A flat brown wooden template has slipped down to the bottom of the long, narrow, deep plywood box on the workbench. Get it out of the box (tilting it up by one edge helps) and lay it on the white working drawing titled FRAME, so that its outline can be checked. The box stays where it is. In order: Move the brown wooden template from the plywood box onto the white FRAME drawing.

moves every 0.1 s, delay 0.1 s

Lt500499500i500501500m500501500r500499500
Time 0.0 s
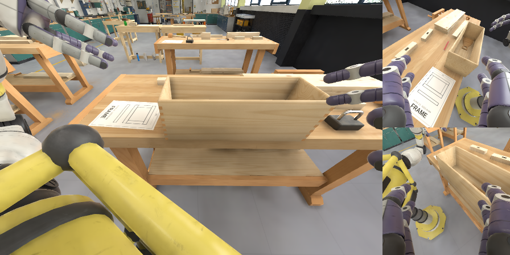C543 R576529299425555537552515584202t529383735i529616735m471616735r471384735e685581221 L433523370581553525540482410202t529617735i529383734m471383734r471617734e319586340

R507500499500502500500 L504499502498500499500t500488500i500512500m500512500r500488500
R517500497500504500500 L511497505494500497500t500488500i500512500m500512500r500488500
R530500495500506500500 L519495508489499496500t500490500i500511500m500511500r500489500
R540500494500509500500 L526494511486499494500t500494500i500511500m500511500r500489500
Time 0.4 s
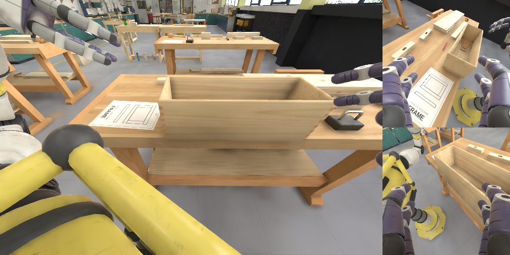C543 R581529298426555540555515582202t529383735i529616735m471616735r471384735e686581218 L436522371582553522540475412184t529605735i529395735m471395735r471605735e318585340

R545500492500510500500 L529493512485499493500t500495500i500511500m500511500r500489500
R546500489500511500500 L529492513484498492500t500494500i500511500m500511500r500489500
R546501488500511499500 L527493512485498492500t500493500i500511500m500511500r500489500
R544500486500511499500 L523494510488498493500t500492500i500511500m500511500r500489500
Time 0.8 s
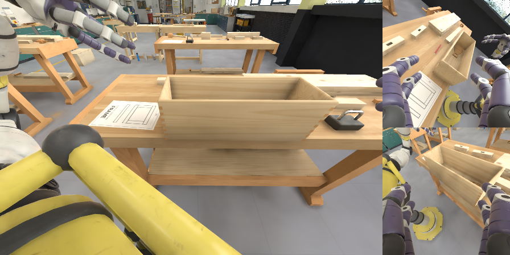C543 R600529295433554550567515573202t529383735i529616735m471616735r471384735e691583202 L448518376586550511538452421162t529597735i529409735m471409735r471591735e317576340

R541500486499510499500 L518496508490499494500t500492500i500511500m500511500r500489500
R535500486499509499500 L514496506493499495500t500492500i500511500m500511500r500489500
R527500490499507499500 L508498504497499497500t500491500i500511500m500511500r500489500
R520500492499505499500 L503500501499499498500t500491500i500512500m500512500r500488500
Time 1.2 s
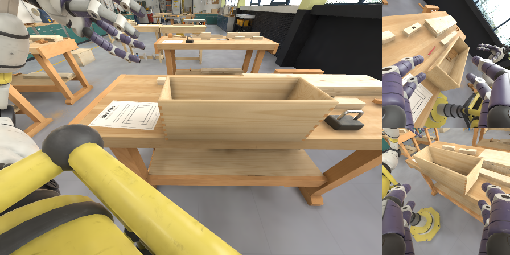C543 R617529290440554559576515563202t529383735i529616735m471616735r471384735e694583185 L456517379589545506536439429137t529586735i529423735m471423735r471577735e316571340

R512500495499503499500 Lt500491500i500512500m500512500r500488500
R504500499 Lt500490500i500512500m500512500r500488500
Lt500490500i500505500m500505500r500495500
Lt500491500i500505500m500505500r500495500
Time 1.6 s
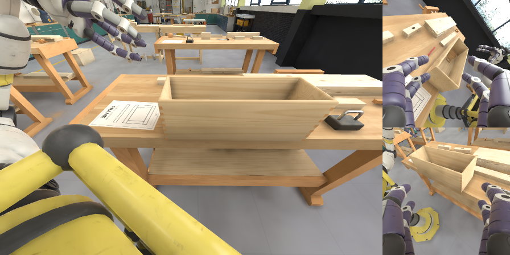C543 R622529288443555561579515560202t529383735i529616735m471616735r471384735e695583179 L456516379590544506535438430109t529573735i529438735m471438735r471562735e316572340

Lt500489500i500504500m500504500r500496500
Lt500499500
Lt500490498i500518497m500518497r500482497
L500499501t500497499i500503499m500503499r500497499
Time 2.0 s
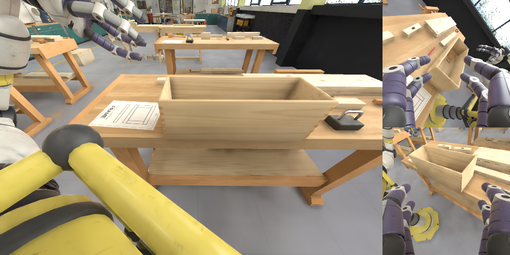C543 R622529288443555561579515560202t529383735i529616735m471616735r471384735e695583180 L456516379590544506535438430096t529564735i529443735m471443735r471558735e316573340

Lt500485498i500515497m500515497r500485497
L500499501499500500500t500499501i500491502m500491502r500509502
L500498501499499499500
L500498501499499499500
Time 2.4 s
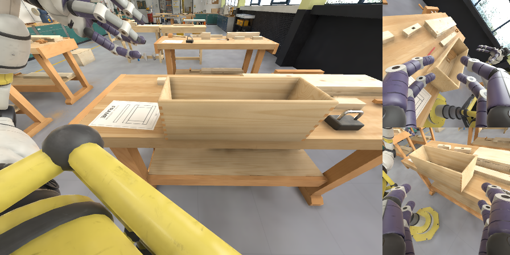C543 R622529288443555561579515560202t529383735i529616735m471616735r471384735e695583180 L456516379590544506535437430080t529555734i529449734m471449734r471551734e316572340

L499497501498499499500i500496500m500496500
L499497502498498499500
L499496502498498499500
L500496502498498499500e503504504
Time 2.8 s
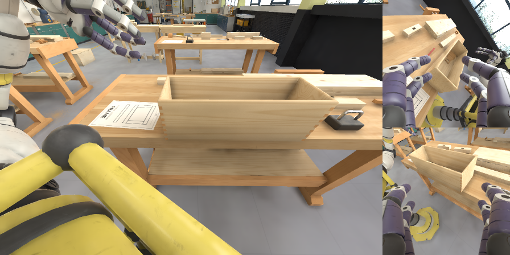C543 R622529288443555561579515560202t529383735i529616735m471616735r471384735e695583180 L456515380590543507536435433090t529557735i529442735m471442735r471558735e316572340

L500495502497498498500
L500495502497498498500
L499495502497498498500
L499494503496498498500e503504504
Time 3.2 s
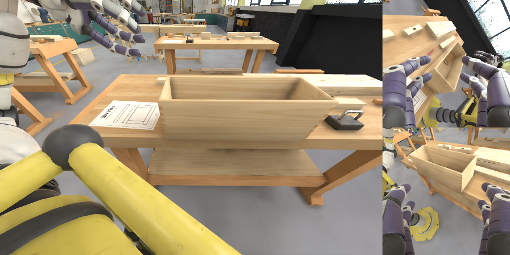C543 R622529288443555561579515560202t529383735i529616735m471616735r471384735e695583180 L456512381591541508536432437090t529557735i529442735m471442735r471558735e317573341

R500501500 L499493504496498498500e504503505
L500492503496498497500e503502503
L500492502496497497500e503503503
L500493503496497498500e503503504
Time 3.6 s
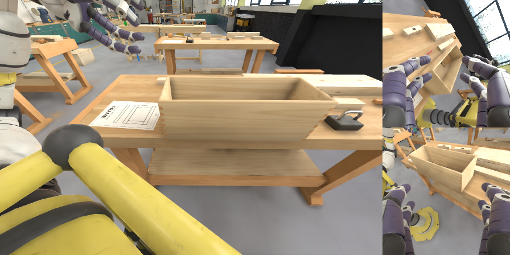C543 R622529288443555561579515560202t529383735i529616735m471616735r471384735e695583180 L456510382592538508536426442090t529557735i529442735m471442735r471558735e318574343

L500493504495497497500e504502504
L500490503495497497500e504503505
L499491503495497497500e505504506
L500491504495497497500e505504506
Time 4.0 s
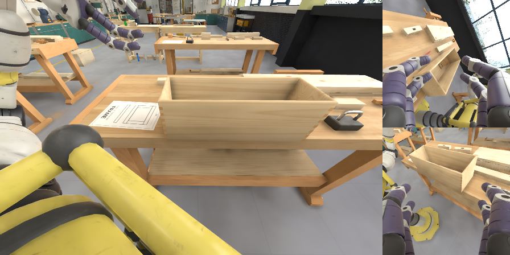C543 R622529288443555561579515560202t529383735i529616735m471616735r471384735e695583179 L456506384593536510536421450090t529557735i529442735m471442735r471558735e320574344

L500489503495497496500e506503506
L500488503494497496500e505504506
L501490504494497496500e505504506
L501489504494497496500e506504507
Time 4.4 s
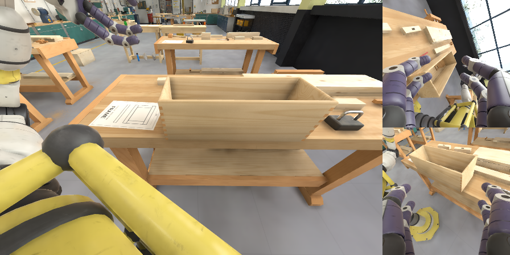C543 R622529288443555561579515560202t529383735i529616735m471616735r471384735e695582179 L456501385594532511534415459090t529557735i529442735m471442735r471558735e322574346

L501488503494498496500e508501508
L502489503494498496500e508502508
L503491503494498496500e508503508
L504492503494498497500e509505510
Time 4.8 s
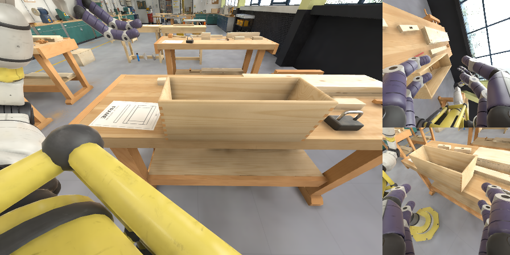C543 R622529288443555561579515560202t529383735i529616735m471616735r471384735e695583179 L456496387595528512530410468090t529557735i529442735m471442735r471558735e324575349

L505491504493498497500e510503511
L507493504493499497500e511503511
L509495504494500497500e513504512
L512498504494500497500e514506513
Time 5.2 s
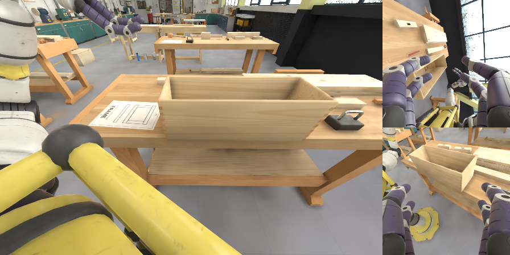C543 R621529288443555561579515560202t529383735i529616735m471616735r471384735e695583180 L459493388596526511528406479090t529557735i529442735m471442735r471558735e327575353

L516500504493500498500e516506515
L518502503493501499500e516505515
L520503502494502499500e517505515
L523505502495502500500e520504517
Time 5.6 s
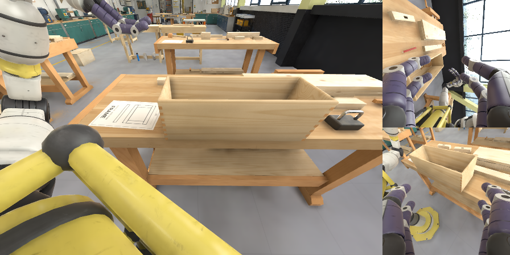C543 R621529288443555561579515560202t529383735i529616735m471616735r471384735e695582180 L466493389596525507526404488090t529557735i529442735m471442735r471558735e333575359

L526505501495502500500e521504517
L527505499495503500500e522502517
L528505498495503501500e522500517
L529505497495503501500e520497515
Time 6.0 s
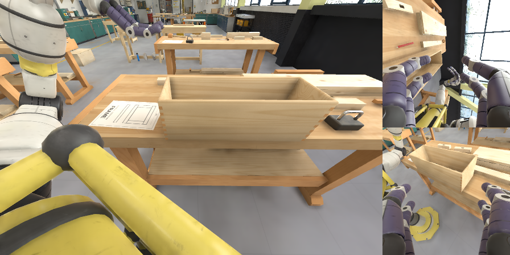C543 R621529288443555561579515560202t529383735i529616735m471616735r471384735e695582180 L477495389596527501527404495090t529557735i529442735m471442735r471558735e342576366

L531505495495503502500e520495515
L531505493496503502500e520494514
L532505492497503502500e521493514
L532505491497503503500e520492513
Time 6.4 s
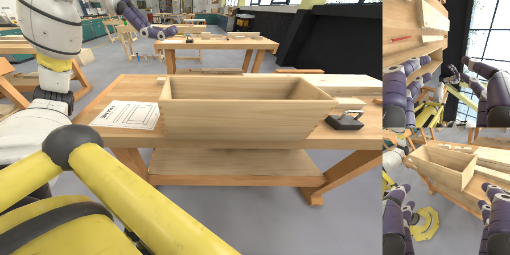C543 R621529288443555561579515560202t529383735i529616735m471616735r471384735e695582180 L490498387595531495531405500090t529557735i529442735m471442735r471558735e351574373

L533506490497503503500e522489513
L533505489497502504500e520489512
L531506488498502504500e520486511
L531505487499502504500e519485510
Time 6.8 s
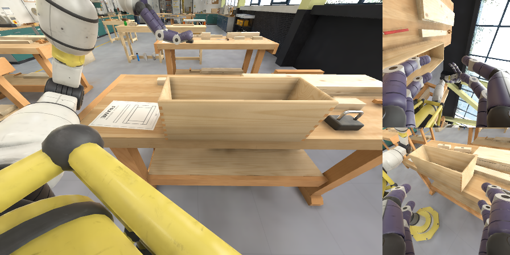C543 R621529288443555561579515560202t529383735i529616735m471616735r471384735e695582180 L504500382592537489537407503090t529557735i529442735m471442735r471558735e362569379

L531506486499502504500e518486509
L530506485499502504500e517485508
L529507485499501505500e519483508
L528507485500501505500e518483507
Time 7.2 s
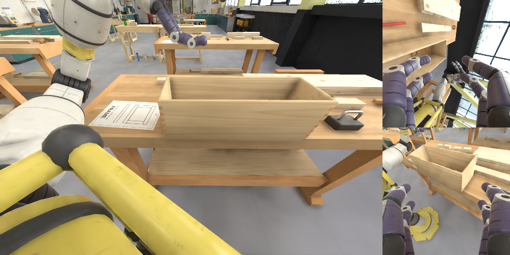C543 R621529288443555561579515560202t529383735i529616735m471616735r471384735e695582180 L518503376589544485545411503090t529557735i529442735m471442735r471558735e371561384

L527506485500501505500e518480506
L525506485501501505500e516480505
L525507486501500505500e516481505
L524507486501500505500e515480503
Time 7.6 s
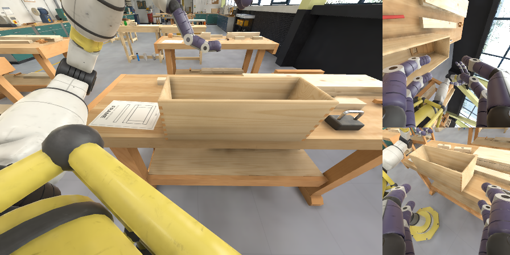C543 R621529288443555561579515560202t529383735i529616735m471616735r471384735e695582180 L529506369584552484553415502090t529557735i529442735m471442735r471558735e380553387

L521507487501500505500e513480502
L520508487502499505500e511480501
L519508488502499505500e513481501
L517507488502499504500e512481500
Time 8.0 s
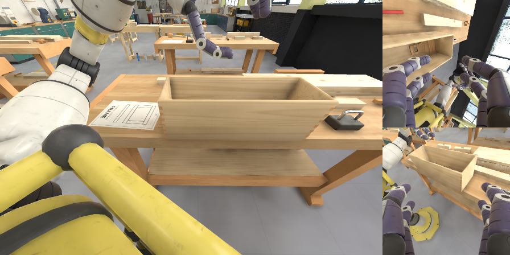C543 R621529288443555561579515560202t529383735i529616735m471616735r471384735e694582179 L539510363579559485560420501090t529557735i529442735m471442735r471558735e387543388

L515507491502499504500e510481499
L515508491502499504500e510479498
L514507492502499504500e511480498
L513506492502499504500e510481498
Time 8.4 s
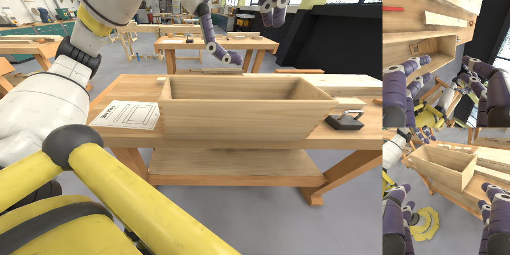C543 R621529288443555561579515560202t529383735i529616735m471616735r471384735e694582180 L545514359575565488566424500090t529557735i529442735m471442735r471558735e392535388

L511506493502498504500e510483498
L510507493502498504500e508483497
L509506494502498503500e506485497
L508506495502499503500e505486497
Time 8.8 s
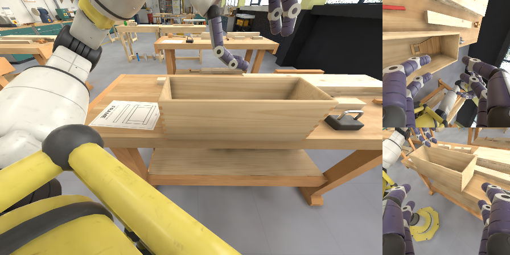C543 R621529288443555561579515560202t529383735i529616735m471616735r471384735e695582180 L550517357571570491570429499090t529557735i529442735m471442735r471558735e397527387

L507505496503499503500e506486497
L507505497503498503500e505487497
L506504497502498503500e505487497
L505504497501499502500e504489497
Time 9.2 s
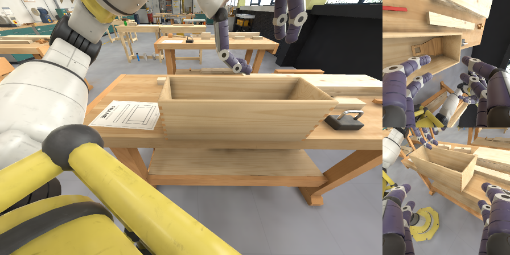C543 R621529288443555561579515560202t529383735i529616735m471616735r471384735e695583180 L553519355568574495574432499090t529557735i529442735m471442735r471558735e400521386

L504503498501499502500e503490497
L503504499501499502500e503491497
L503502499502499501500
L502502499501499501500
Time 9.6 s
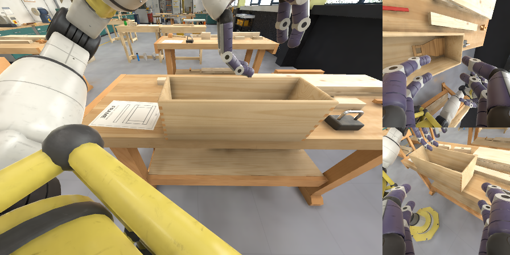C543 R622529288443555561579515560202t529383735i529616735m471616735r471384735e694583179 L555521354565576497576435499090t529557735i529442735m471442735r471558735e401516385

L501502500501499501500
L501501500
L501500499
hold
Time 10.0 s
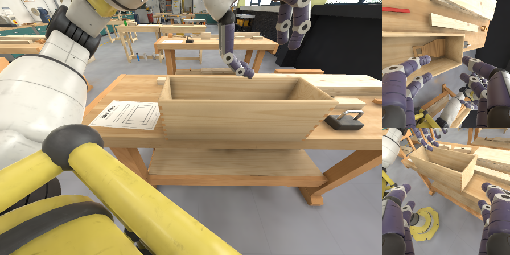C543 R621529288443555561579515560202t529383735i529616735m471616735r471384735e695583180 L555522354564576499576436499090t529557735i529442735m471442735r471558735e402515384

hold
hold
L499512501
L499526503500499500500e491510502
L500540505e488517504
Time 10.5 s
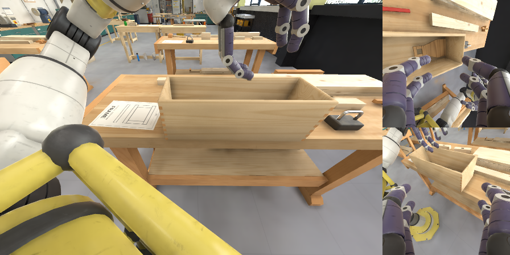C543 R622529288443555561579515560202t529383735i529616735m471616735r471384735e695583180 L555525355564577499577436499090t529557735i529442735m471442735r471558735e402516385

L499548505500499500500e487524506
L499552504e487526506
L499554502e487525505
L499552501e489524504
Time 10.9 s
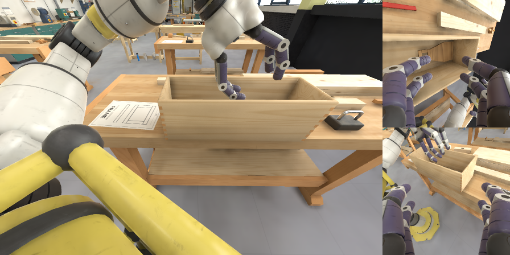C543 R622529288443555561579515560202t529383735i529616735m471616735r471384735e695583179 L555546356564577500577436500090t529557735i529442735m471442735r471558735e397525387

L499551500e489524504
L499546500
L500538500
L499530500
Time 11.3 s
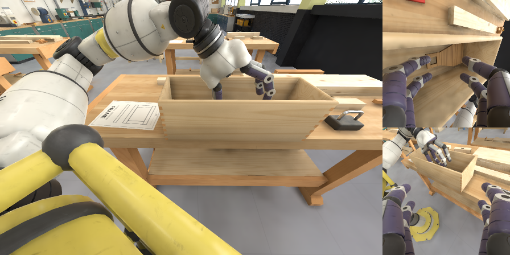C543 R622529288443555561579515560202t529383735i529616735m471616735r471384735e695583179 L555566356565576500576435499090t529557735i529442735m471442735r471558735e393535388

L500521500
L500513500
L502508500
L506505500
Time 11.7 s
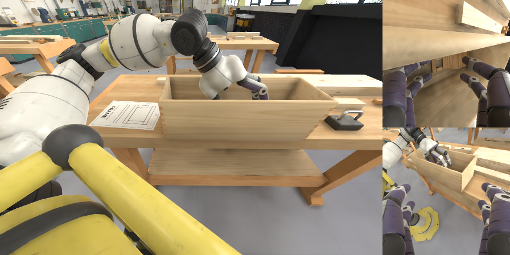C543 R622529288443555561579515560202t529383735i529616735m471616735r471384735e695583179 L555574357565576500576435500090t529557735i529442735m471442735r471558735e392540389

L509502499
L508500500
L505500500
Li500501500m500501500
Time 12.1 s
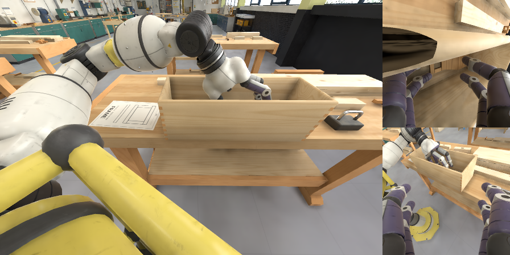C543 R622529288443555561579515560202t529383735i529616735m471616735r471384735e695583179 L558575357564577500577436500091t529557735i529441735m471441735r471558735e395540390

hold
hold
L502499500i500502500m500502500
L503497500
L503495500m500503500
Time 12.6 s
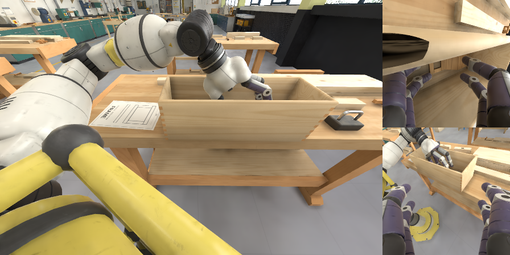C543 R622529288443555561579515560202t529383735i529616735m471616735r471384735e695583179 L559575356564577500577436500091t529557735i529441735m471440735r471558735e396540390

L503495500i500503500e500494499
L503494500m500504500e500494499
L503491500i500504499m500505499
L503488500i500505499
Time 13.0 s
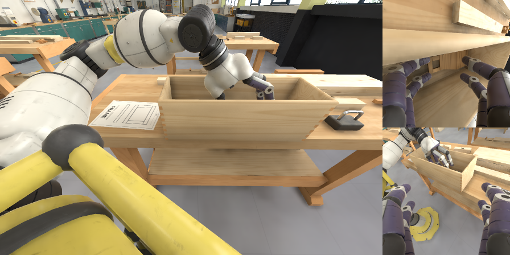C543 R622529288443555561579515560202t529383735i529616735m471616735r471384735e695583179 L559572356563577500577437500092t529557735i529440735m471440735r471558735e396537389

L503486500i500506499m500506499
L504484500500500499500
L505482500i500506500m500507500
L506480500i500506500
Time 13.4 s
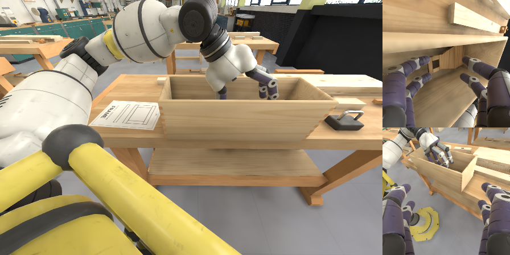C543 R622529288443555561579515560202t529383735i529616735m471616735r471384735e695583179 L560567356563578500578437500092t529557735i529440734m471440734r471558735e398535389

L507480500i500507500m500507500
L509481500500500499500m500507500
L510480500
L510480499
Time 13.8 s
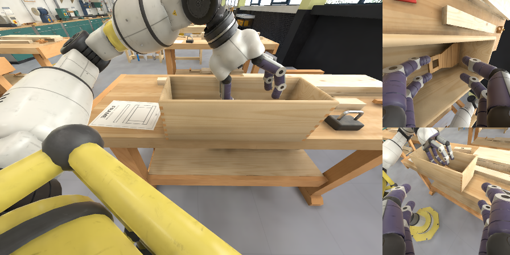C543 R622529288443555561579515560202t529383735i529616735m471616735r471384735e695583179 L561558356562578499578438500090t529557735i529442735m471442735r471558735e402531389

L511479500m500506499
L512480500e509487497
L514480500e511487497
L516480500500500498500
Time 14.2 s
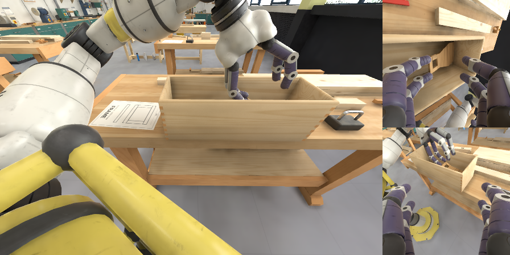C543 R622529288443555561579515560202t529383735i529616735m471616735r471384735e695582180 L565549356562579499579438500088t529557735i529444734m471444734r471558735e407525388

L518479500500500498500m500504500
L519479499i500503500
L520480499m500502500
L521482500500499498500i500502500
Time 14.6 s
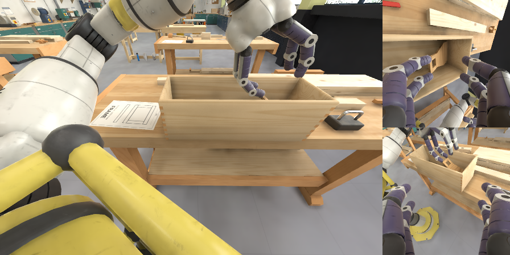C543 R621529288443555561579515560202t529383735i529616735m471616735r471384735e695582180 L571539356561579499579439500087t529557735i529445734m471445734r471558735e415519387

L523483500m500500501
L523484500i500500501
L523486500501500498500m500499501
L525487500i500499501m500498501
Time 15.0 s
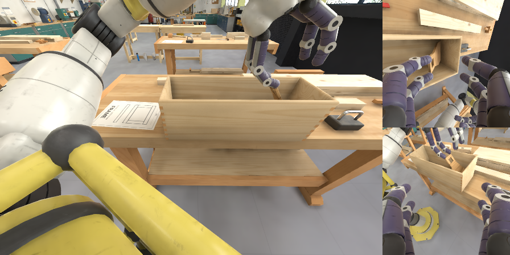C543 R621529288443555561579515560202t529383735i529616735m471616735r471384735e695582180 L580531356560580499580440500087t529557735i529445734m471445734r471558735e425514385

L526488500m500498500
L526489500i500499500m500497500
L527491500i500498500
L528492500500500498500m500497501
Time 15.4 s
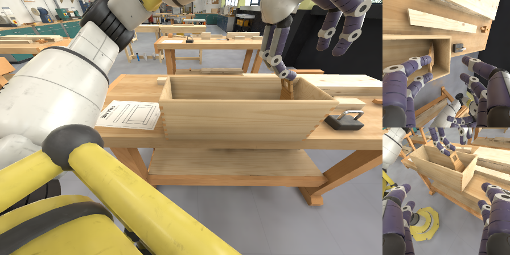C543 R621529288443555561579515560202t529383735i529616735m471616735r471384735e695582180 L590524356560580499580440500088t529557735i529444734m471445734r471558735e435509382

L527493500i500497501m500496501
L528495500501499498500
L528496500i500497501m500496500
L527497500m500495500
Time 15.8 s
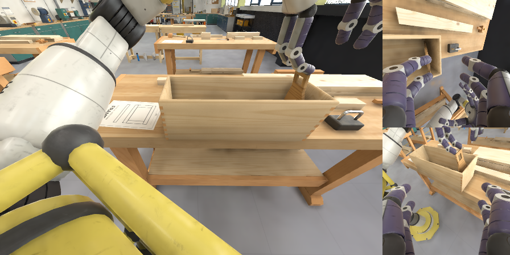C543 R621529288443555561579515560202t529383735i529616735m471616735r471384735e695582180 L601520356559581499581441500088t529557735i529444734m471444735r471558735e446506379

L525499501i500497501e515496494
L523500501500500498500i500496501
L520501500
L517502501m500496501
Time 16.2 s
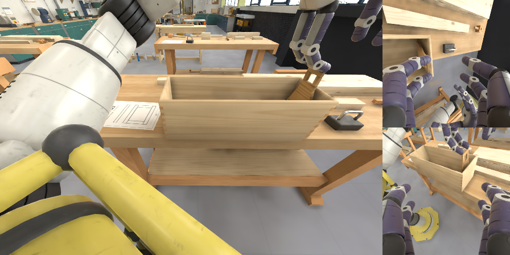C543 R621529288443555561579515560202t529383735i529616735m471616735r471384735e695583180 L611519356559581499581441500088t529557735i529443735m471442734r471558735e456504375

L514502500501499498500
L511503501i500495501
L507503501
L504500501
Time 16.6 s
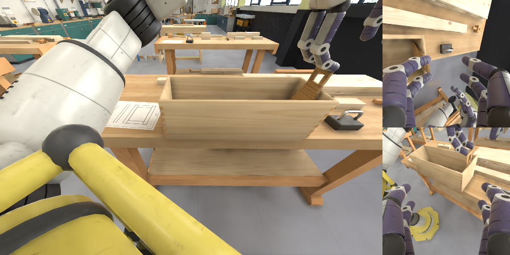C543 R622529288443555561579515560202t529383735i529616735m471616735r471384735e695583180 L616519356559580499580441500089t529557735i529443735m471442734r471558735e461503373

L501497501t500494500i500504500m500504500r500494499
L496495501t500488500i500512500m500512500r500488500
L490494501t500488500r500488500
L482499500500500501500t500488500i500513499m500512500r500488500
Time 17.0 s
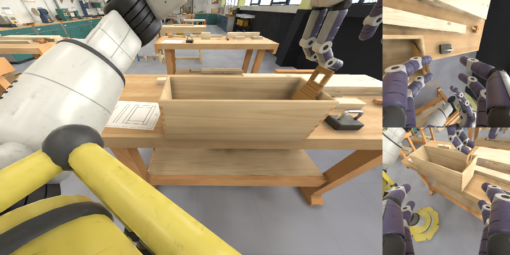C543 R622529288443555561579515560202t529383735i529616735m471616735r471384735e694583179 L615517356560580500580440500073t529548735i529450735m471449735r471550735e461503372

L477508500500500502500t500488500i500513500m500513500r500487500
L480522500500500503500t500488500i500513500m500513500r500487500
L485533501500501505500t500494500i500513500m500513500r500488500
L493540501499501506500t500494500i500506500m500506500r500494500
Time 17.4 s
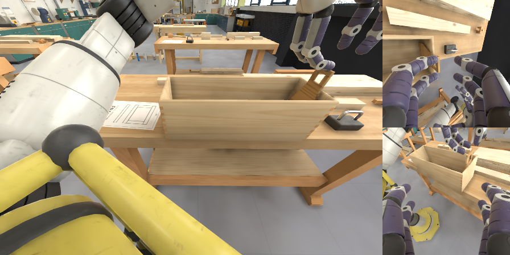C543 R622529288443555561579515560202t529383735i529616735m471616735r471384735e695583179 L607523356558581501581442500042t529533735i529465735m471464735r471534735e454504375

L496540500499500506500t500496500i500505500m500506500r500496500
L491536500499500506500t500492498i500510497m500509497r500490497
L484530499500500506500t500499499i500502499m500502499r500498499
L478528500500500505500t500501500m500499500r500501500
